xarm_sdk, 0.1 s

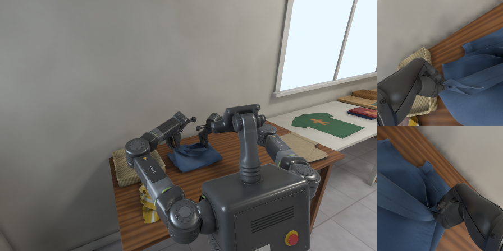R 717 -115 43, -13 -3 -99, 97 21 -14, 0, tips 15 29 123, 21 44 123, 4 45 124, -12 47 122, -28 88 110. L 663 88 115, -9 -3 -100, -95 -29 9, 0, tips 15 -38 125, 22 -50 126, 4 -49 126, -13 -47 122, -27 -49 109. Base. Camera -303 322 701, 86 -28 -41, -33 -94 -5
right.set_servo_cartesian([716.6, -114.7, 42.9, -172.2, 0.1, 102.5])
right.set_gripper_position(0)
right.move_thumb(15.0, 29.1, 122.9)
right.move_index(20.8, 43.6, 123.2)
right.move_middle(4.0, 44.6, 124.4)
right.move_ring(-12.5, 46.8, 121.8)
right.move_little(-28.1, 88.3, 109.6)
left.set_servo_cartesian([663.1, 87.9, 114.5, 174.8, 0.0, -73.0])
left.set_gripper_position(0)
left.move_thumb(14.7, -37.7, 124.5)
left.move_index(21.8, -50.0, 125.6)
left.move_middle(4.3, -48.6, 126.0)
left.move_ring(-12.8, -47.4, 121.8)
left.move_little(-27.2, -48.8, 109.2)
base.move(0.0, 0.0, 0.0)

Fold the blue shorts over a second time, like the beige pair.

right.set_servo_cartesian([716.6, -115.0, 42.9, -172.2, 0.2, 102.5])
right.move_thumb(20.3, 66.0, 105.7)
right.move_index(17.7, 25.0, 111.9)
right.move_middle(5.4, 35.0, 118.5)
right.move_ring(-12.5, 47.6, 121.8)
right.move_little(-27.8, 88.4, 109.8)
left.set_servo_cartesian([681.8, 96.7, 99.2, 174.1, 0.3, -73.0])
left.move_thumb(21.1, -80.9, 98.9)
left.move_index(17.7, -24.9, 112.3)
left.move_middle(5.2, -35.0, 118.2)
left.move_ring(-12.8, -48.0, 121.6)
left.move_little(-27.1, -49.6, 109.1)
base.move(-0.2, 0.0, 0.0)
